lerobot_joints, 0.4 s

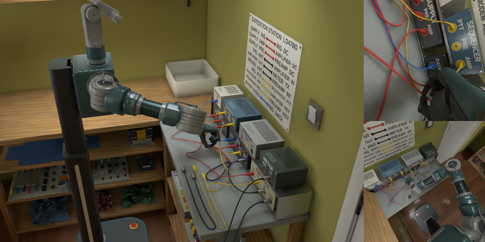R joints 81 31 -117 109 22 -71 67, 532 -67 48, 21 -41 -89, 89 46 0, 0, tips 18 38 108, 19 52 109, 6 43 74, -10 40 66, -21 39 60. Torso joints 733. Base. Camera 72 -1411 1031, 19 84 -51, 97 -23 -1
{"j1.pos": 80.8, "j2.pos": 31.2, "j3.pos": -116.5, "j4.pos": 109.2, "j5.pos": 22.2, "j6.pos": -71.0, "j7.pos": 67.1, "grip.pos": 0, "thumb_x.pos": 17.6, "thumb_y.pos": 37.8, "thumb_z.pos": 107.7, "index_x.pos": 19.1, "index_y.pos": 51.9, "index_z.pos": 109.4, "middle_x.pos": 6.2, "middle_y.pos": 43.5, "middle_z.pos": 74.0, "ring_x.pos": -10.0, "ring_y.pos": 40.2, "ring_z.pos": 65.8, "little_x.pos": -21.4, "little_y.pos": 38.6, "little_z.pos": 59.9, "t1.pos": 732.5, "forward.pos": 0.0, "left.pos": 0.0, "turn_left.pos": 0.0}

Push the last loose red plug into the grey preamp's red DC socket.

{"j1.pos": 81.1, "j2.pos": 31.3, "j3.pos": -116.3, "j4.pos": 109.7, "j5.pos": 22.5, "j6.pos": -71.4, "j7.pos": 66.9, "grip.pos": 0, "thumb_x.pos": 20.9, "thumb_y.pos": 60.6, "thumb_z.pos": 89.8, "index_x.pos": 24.3, "index_y.pos": 29.8, "index_z.pos": 90.2, "middle_x.pos": 6.1, "middle_y.pos": 43.5, "middle_z.pos": 71.0, "ring_x.pos": -9.9, "ring_y.pos": 40.2, "ring_z.pos": 62.8, "little_x.pos": -20.4, "little_y.pos": 39.9, "little_z.pos": 56.0, "t1.pos": 732.6, "forward.pos": 0.1, "left.pos": 0.0, "turn_left.pos": 0.0}
